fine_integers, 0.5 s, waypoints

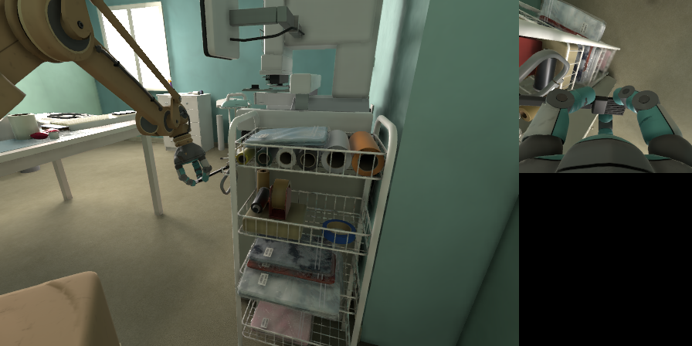R 541 -432 801, -28 -22 -93, 71 61 -36, 32, tips 0 -27 119, 20 12 119, -26 15 120. Camera -250 -277 1121, 84 -41 -36, -44 -90 0
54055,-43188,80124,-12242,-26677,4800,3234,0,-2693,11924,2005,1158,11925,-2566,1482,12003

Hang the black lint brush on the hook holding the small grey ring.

52524,-45819,75158,-11809,-24387,11084,1723,0,-2263,11731,1554,844,11663,-1794,998,11605
